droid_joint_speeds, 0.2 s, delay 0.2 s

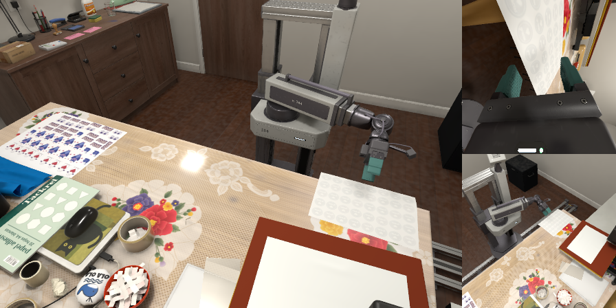R joints -73 5 3 -60 -75 -9, 329 393 31, 87 1 -49, 49 0 87, 70. Torso joints 411. Base. Camera 1102 271 701, -67 -34 -66, -43 90 -3

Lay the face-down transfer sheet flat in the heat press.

[0.00, 0.000, 0.000, -0.01, 0.00, 0.00, 0.25, 0.011, 0.000, 0.000, 0.00]
